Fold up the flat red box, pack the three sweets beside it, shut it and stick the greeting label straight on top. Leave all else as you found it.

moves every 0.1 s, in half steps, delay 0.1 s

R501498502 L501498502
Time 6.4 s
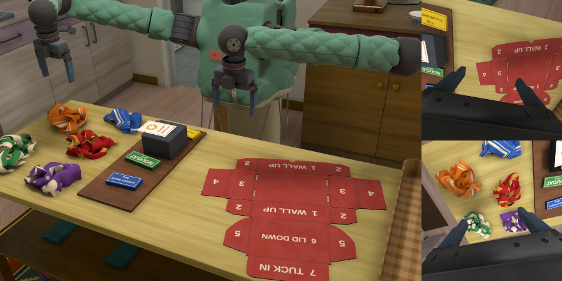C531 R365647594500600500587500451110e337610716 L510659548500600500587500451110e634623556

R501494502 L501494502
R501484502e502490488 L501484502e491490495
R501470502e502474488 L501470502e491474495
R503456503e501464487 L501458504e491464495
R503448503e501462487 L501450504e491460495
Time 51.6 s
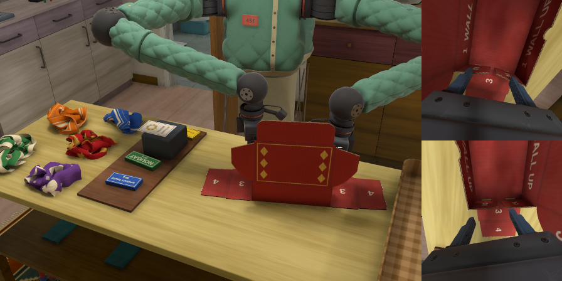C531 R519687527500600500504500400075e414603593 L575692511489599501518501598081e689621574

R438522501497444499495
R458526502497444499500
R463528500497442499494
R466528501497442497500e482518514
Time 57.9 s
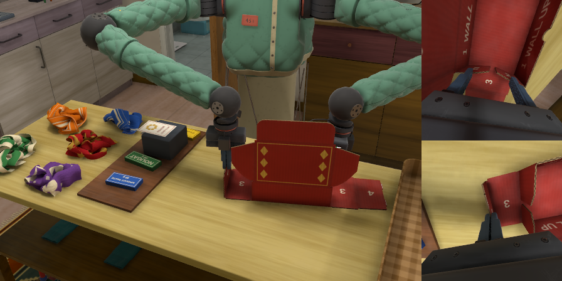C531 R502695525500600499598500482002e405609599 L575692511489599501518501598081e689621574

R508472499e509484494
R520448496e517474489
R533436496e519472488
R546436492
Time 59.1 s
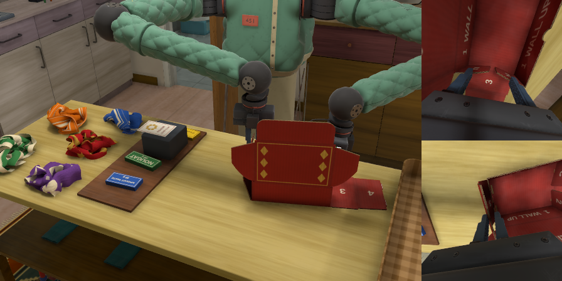C531 R521677522500600500598500482025e418600591 L575692511489599501518501598081e689621574

R410492518495500476500e402526567
R400496520496500474500e397534578
R402502520495500472500e403540582
R413510515496500474500
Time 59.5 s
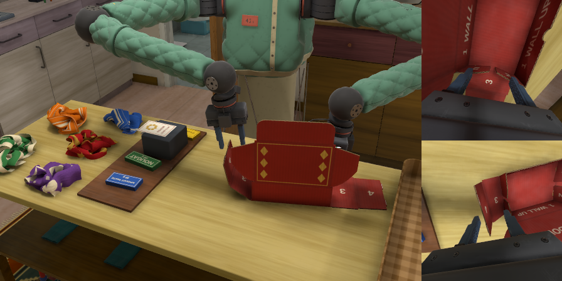C531 R504676524516599497597483482052e398604605 L575692511489599501518501598081e689620574

R430524513496500478500
R456548509498500484500
R480566504499500492500
R496550501
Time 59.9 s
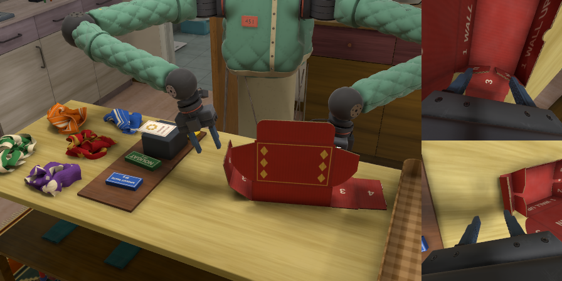C531 R489682527532594493593467483052e383613619 L575692511489599501518501598081e689621574

hold
hold
hold
hold
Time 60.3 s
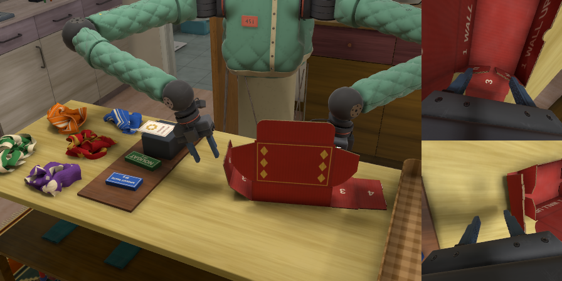C531 R488688527533594493592466483052e383617620 L575692511489599501518501598081e689621574

hold
R502500499
hold
hold
R503498501
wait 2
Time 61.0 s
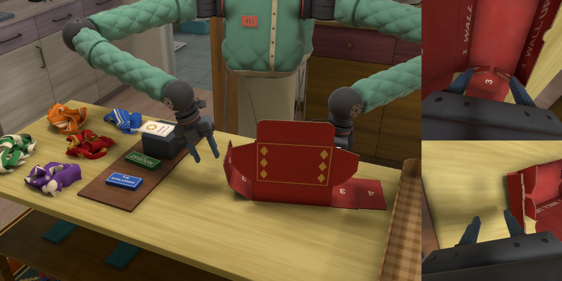C531 R488688527533594493593466483052e383617620 L575692511489599501518501598081e689621574

R523496497
R545496495
R569496490e543502453
R579498488e550502448
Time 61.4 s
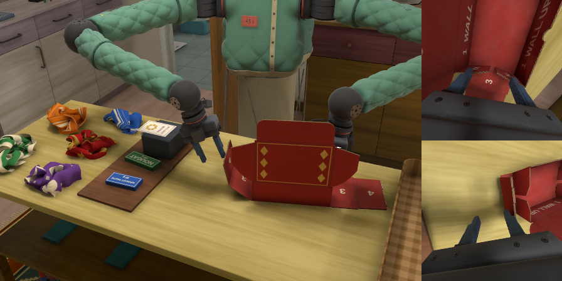C531 R494688526533594493592466483052e385617617 L575692511489599501518501598081e689621574

R591502485e559506442
R593514484e564512440
R587522485e564516444
R575528487500500500497e557520454
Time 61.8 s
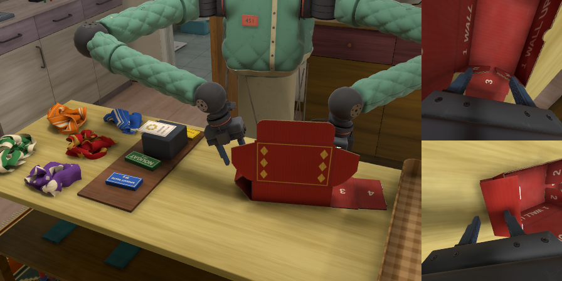C531 R513690523533594493593466483052e396617606 L575692511489599501518501598081e689621574

R566516487496500506500e558506455
R557514486490502513493e556494458
R534514489481506516495e543482468
R509524490475508519493
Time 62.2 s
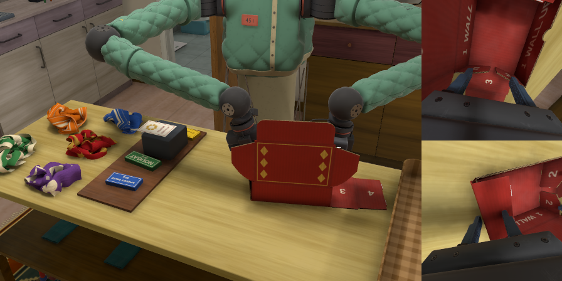C531 R526694520527595488594471483044e408617597 L575692511489599501518501598081e689620574

R493532494470510516500
R491536493465508516493
R488538496464508519500
R490544496467508520493
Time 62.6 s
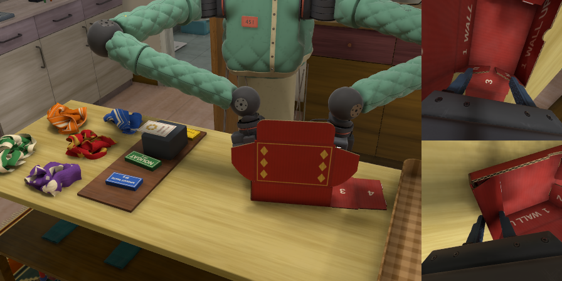C531 R525698518513593465596480483032e411613595 L575692511489599501518501598081e689621574

R488538498470506523500
R488540498475504525493
R488544498484502526500
R488550498490502523493
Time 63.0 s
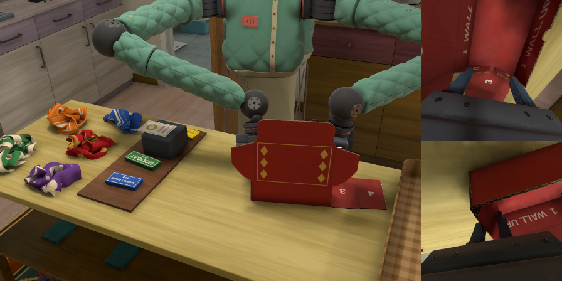C531 R524701518498584446598491482023e415612592 L575692511489599501518501598081e689621574

R488556498
R488564498503500507493
R488572498
R499502498500500500500 L499502498500500500500
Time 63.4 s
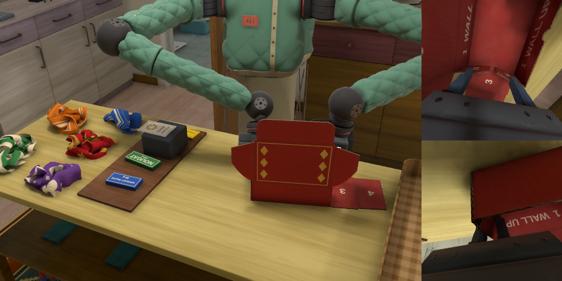C531 R524702519491580440598498482018e418612590 L575692511489599501518501598081e688622573

hold
R502494499502500499493
hold
hold
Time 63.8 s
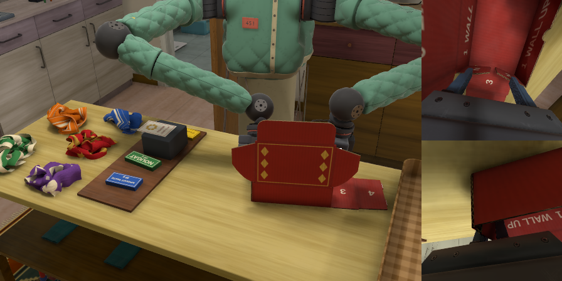C531 R523702518490580440598498482015e418612590 L575692510489599501518501598082e689622574

hold
R502496506501498497495
hold
hold
